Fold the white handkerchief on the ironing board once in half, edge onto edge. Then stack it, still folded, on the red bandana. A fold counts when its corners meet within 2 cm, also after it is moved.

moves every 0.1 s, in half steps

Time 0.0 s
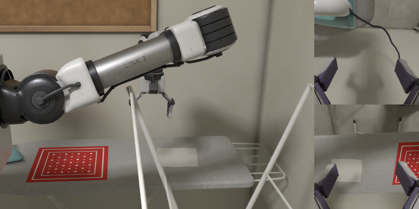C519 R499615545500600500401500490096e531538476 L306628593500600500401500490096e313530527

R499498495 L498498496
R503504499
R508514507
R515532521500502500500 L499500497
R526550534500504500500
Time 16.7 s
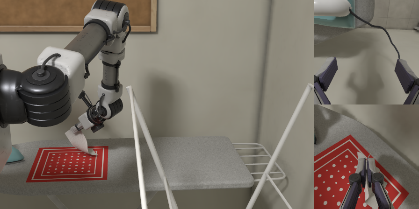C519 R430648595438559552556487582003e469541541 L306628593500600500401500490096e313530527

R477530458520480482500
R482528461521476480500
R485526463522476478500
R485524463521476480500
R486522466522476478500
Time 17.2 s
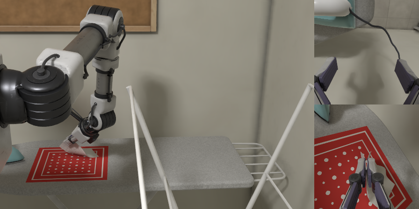C519 R426656586438560550534463586003e465545543 L306628593500600500401500490096e313530527

R489520468522476478500
R491520469522476478500
R491518469521476480500
R490518470521476480500
R490518470521478480500
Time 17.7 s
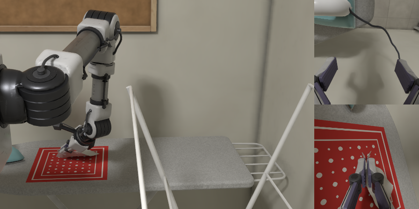C519 R423661579439562550508442581003e462549544 L306628593500600500401500490096e313530527

R490516470522478478500
R491514469522476478500
R491512469521476480500
R491512469521476480500
R489512468521476480500
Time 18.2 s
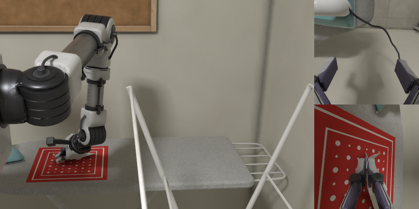C519 R421665571440563549480429568003e459552546 L306628593500600500401500490096e313530527

R489510468521474480500
R490510470521476480500
R491508473520478482500
R493506477514484488500
R496502484510490492500
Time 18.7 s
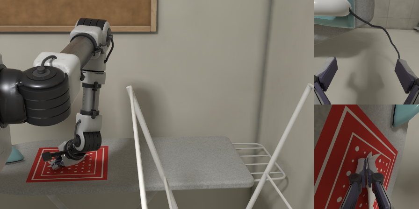C519 R419667565441564549459424550003e456554546 L306628593500600500401500490096e313530527

R498500492505494496500
hold
hold
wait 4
R500500500
hold
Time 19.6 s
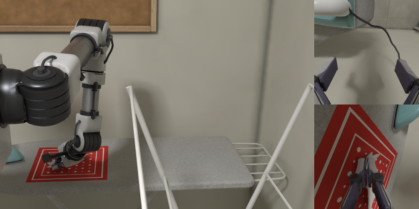C519 R419668565441564549457424549003e456555547 L306628593500600500401500490096e313530527

hold
R499498497
hold
R498496499500500500514
R496492502
R493488503500500500521
R493488503
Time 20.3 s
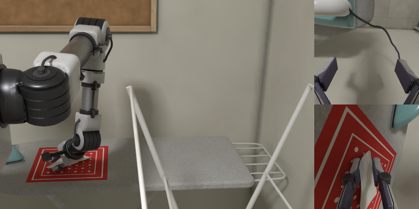C519 R418666566441564548457424549024e455553546 L306628593500600500401500490096e313530527

R496492502
R497494501
hold
hold
R501498498
hold
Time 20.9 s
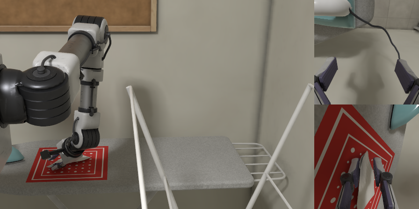C519 R417665566441564548457424549024e455552546 L306628593500600500401500490096e313530527

R506494494
R512490488
R520484479
R528478473
R535474470
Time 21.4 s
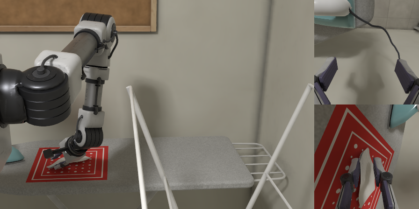C519 R421663563441564548457424549024e461550545 L306628593500600500401500490096e313530527

R537470471499500497517
R527466474495498490500
R515460483492496483539
R505452491487494476500
R500446496483492471534
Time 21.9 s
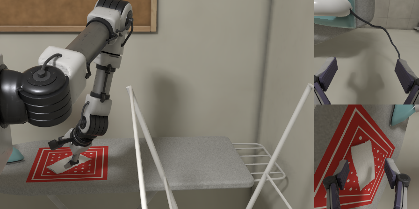C519 R427654558447573544449431551065e471537539 L306628593500600500401500490096e313530527

R497446498482492468500
R497450498484492469520
R498462499487494476500
R501474498490496485500
R501486498495498492500
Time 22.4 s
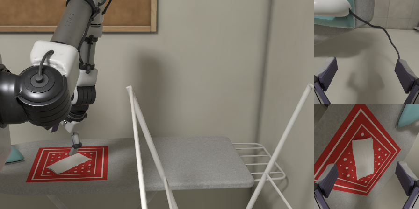C519 R427643558463588531432452556096e458518532 L306628593500600500401500490096e313530527

hold
hold
hold
hold
hold
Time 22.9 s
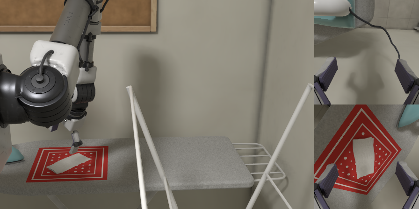C519 R427642558463588530432453556096e457517531 L306628593500600500401500490096e313530527

hold
R500500496
hold
hold
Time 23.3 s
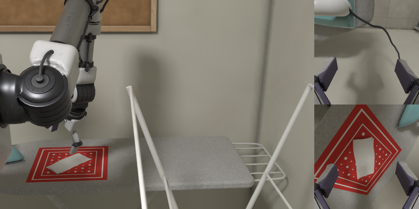C519 R427643558463588530432453556096e457517532 L306628593500600500401500490096e313530527

hold
hold
hold
hold
hold
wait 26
done
